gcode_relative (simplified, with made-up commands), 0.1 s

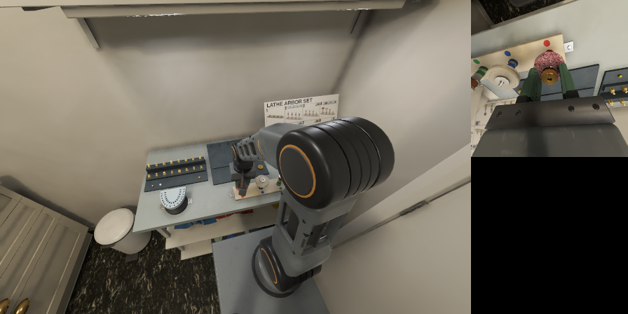R 364 33 99, 0 0 -100, 9 100 0, 34. Base. Camera 16 147 664, 65 -16 -75, -24 -97 0

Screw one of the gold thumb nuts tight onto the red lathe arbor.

G91 G1 X0.0 Y0.0 Z0.0 A0.0 B0.0 C0.0 S0.0
